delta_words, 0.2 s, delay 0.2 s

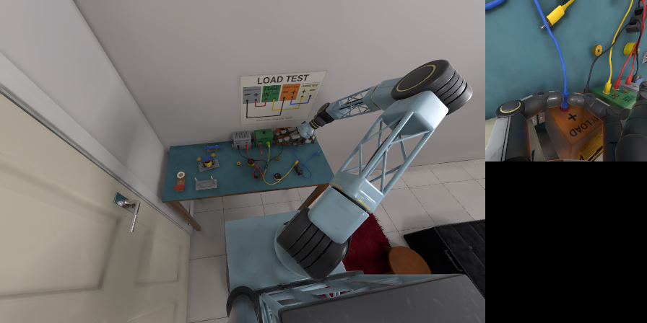R 307 827 694, -54 84 -8, -83 -55 -12, 5, tips 0 -16 158, 30 126 156, 0 11 160, -30 118 162. Camera 1664, 0 83 56, 100 0 0

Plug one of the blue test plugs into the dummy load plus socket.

R left 2 down 7 near 6 tipaway 0 open 4t500497500i500500501m500502500r500501499
